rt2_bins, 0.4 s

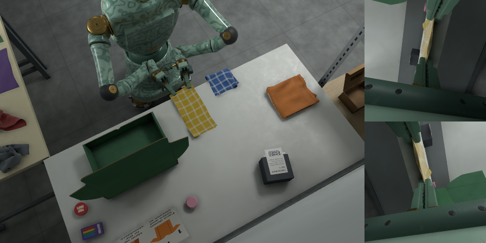R 529 -43 803, 98 21 0, 0 0 100, 2. L 530 45 801, 98 -20 -2, -2 2 -100, 2. Base. Camera 1217 -276 2210, -35 13 -93, 46 89 -5

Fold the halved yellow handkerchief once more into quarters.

0 127 128 140 129 148 128 255 127 128 140 127 147 128 255 128 128 128
